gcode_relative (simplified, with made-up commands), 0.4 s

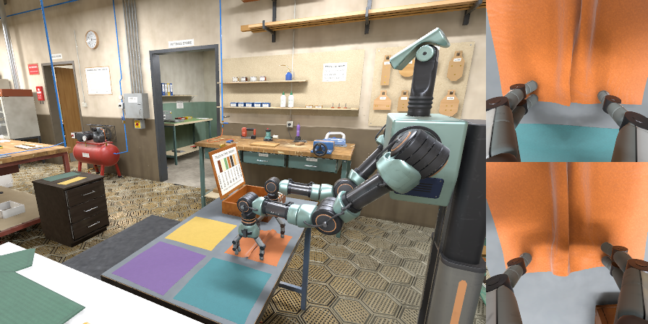R 575 -111 816, 2 7 -100, 100 -1 2, 107, tips 0 -63 145, 12 59 147, -12 62 147. L 593 97 816, 2 -7 -100, -100 1 -2, 92, tips 0 56 146, 12 -52 147, -12 -53 146. Base. Camera 191 1013 1458, 41 -88 -24, -91 -42 0

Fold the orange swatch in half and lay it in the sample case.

T1 G91 G1 X0.0 Y0.0 Z0.0 A0.0 B0.0 C0.0 S116.6
T1 M100 (thumb) 0.0 -3.0 -0.4
T1 M100 (index) 0.0 3.4 0.1
T1 M100 (middle) 0.0 2.0 -0.2
T2 G91 G1 X0.5 Y0.1 Z-0.2 A0.0 B0.0 C0.0 S103.0
T2 M100 (thumb) 0.0 1.0 -0.5
T2 M100 (index) 0.0 -2.6 0.0
T2 M100 (middle) 0.0 -1.9 0.0
